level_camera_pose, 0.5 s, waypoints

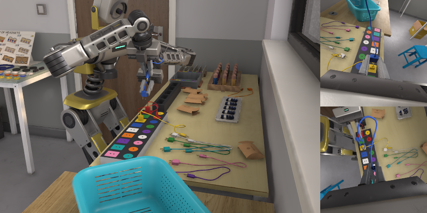R -45 275 1128, 11 90 41, 97 0 -26, 11. L -67 407 1303, -23 56 -80, -96 -1 27, 22. Base. Camera 1320, 0 34 94, 100 0 0
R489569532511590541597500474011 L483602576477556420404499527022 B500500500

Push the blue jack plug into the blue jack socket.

R487563544509594533597500474000 L477618565477551417404500526000
